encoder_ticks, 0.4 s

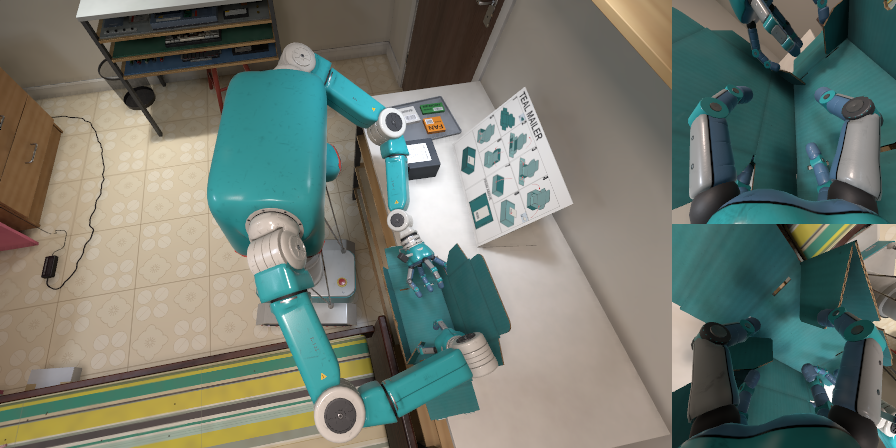R joints 32 70 -30 96 88 -87 -78, 429 -410 74, -3 24 -97, -22 95 24, 68, tips 0 -42 123, 53 0 121, 0 40 123, -52 0 120. L joints 67 0 -93 68 -47 -24 -152, 436 -253 62, 42 -89 -18, -91 -41 -6, 88, tips 0 50 123, 51 0 123, 0 -51 124, -48 0 124. Torso joints 422. Base. Camera 165 -542 1014, -1 46 -89, 100 0 -1
2412,2844,1711,3143,3049,1053,1161,68,0,-42,123,53,0,121,0,40,123,-52,0,120,2816,2048,985,2821,1514,1772,315,88,0,50,123,51,0,123,0,-51,124,-48,0,124,422,0,0,2048

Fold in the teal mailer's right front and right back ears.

2288,2964,1821,3224,3072,1169,1061,70,0,-42,123,48,0,123,0,42,123,-43,0,123,2786,2042,994,2803,1467,1787,338,73,0,50,123,51,0,123,0,-46,123,-87,0,111,421,0,0,2048
